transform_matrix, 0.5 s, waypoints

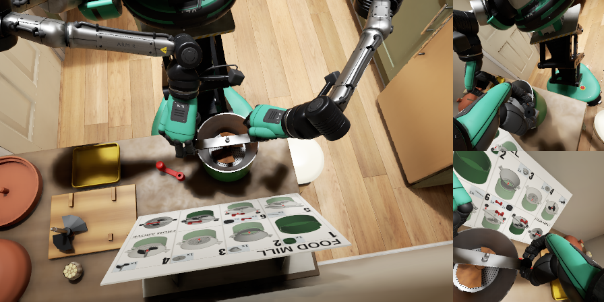R 451 -67 141, 1 0 -100, 89 -45 1, 17, tips 17 31 124, 23 62 125, 6 64 126, -10 41 61, -21 39 56. L 465 111 139, 0 3 -100, 67 74 2, 18, tips 15 -30 124, 24 -61 125, 6 -65 126, -9 -40 61, -20 -40 55. Base. Camera 736 -51 800, -35 9 -93, 24 97 0
right matrix: 0.447 0.894 0.011 0.451 0.894 -0.447 0.002 -0.067 0.007 0.008 -1.000 0.141; gripper: 0.017; thumb: 0.017 0.031 0.124; index: 0.023 0.062 0.125; middle: 0.006 0.064 0.126; ring: -0.010 0.041 0.061; little: -0.021 0.039 0.056
left matrix: -0.743 0.669 0.002 0.465 0.669 0.743 0.028 0.111 0.017 0.022 -1.000 0.139; gripper: 0.018; thumb: 0.015 -0.030 0.124; index: 0.024 -0.061 0.125; middle: 0.006 -0.065 0.126; ring: -0.009 -0.040 0.061; little: -0.020 -0.040 0.055
base: 0.000 0.000 0.000

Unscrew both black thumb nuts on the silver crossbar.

right matrix: -0.542 0.840 0.002 0.449 0.840 0.542 0.005 -0.067 0.003 0.004 -1.000 0.141; gripper: 0.002; thumb: 0.015 0.050 0.117; index: 0.022 0.054 0.122; middle: 0.006 0.053 0.121; ring: -0.010 0.041 0.057; little: -0.021 0.040 0.052
left matrix: -0.957 -0.290 -0.008 0.465 -0.290 0.957 0.019 0.110 0.003 0.020 -1.000 0.140; gripper: 0.002; thumb: 0.017 -0.048 0.118; index: 0.022 -0.054 0.123; middle: 0.006 -0.054 0.122; ring: -0.010 -0.041 0.057; little: -0.021 -0.040 0.051
